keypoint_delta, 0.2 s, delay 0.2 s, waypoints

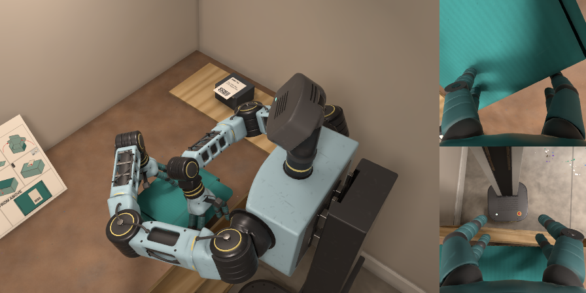R 3 1186 750, 39 88 -27, -58 0 -81, 81, tips 19 -48 131, 19 49 131, -19 48 131, -19 -49 131. L -189 1205 913, 23 97 6, -94 23 -23, 112, tips 18 66 131, 19 -66 131, -19 -66 131, -19 66 131. Base. Camera 1311, 1 74 67, 100 -2 0

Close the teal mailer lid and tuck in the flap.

R500501500500501504495500497t500500500i500500500m500500500r500500500 L499501500510497504490502499i500506503m500500500 B500500500
